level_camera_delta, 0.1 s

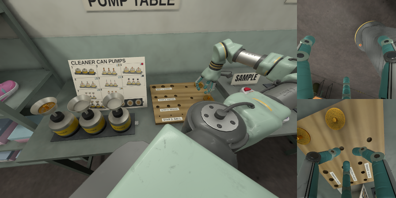R 339 456 493, -1 100 0, -69 -1 -72, 32, tips 0 -24 147, 20 12 147, -21 12 147. L -459 379 -195, 0 100 0, 35 0 94, 142, tips 0 82 147, 71 -41 147, -71 -41 147. Base. Head -50 48. Camera 568, 0 74 67, 100 0 0

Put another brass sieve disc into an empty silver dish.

R561532514501500499499t500500500i500500500m500500500 L500500500500500500500 B500500500
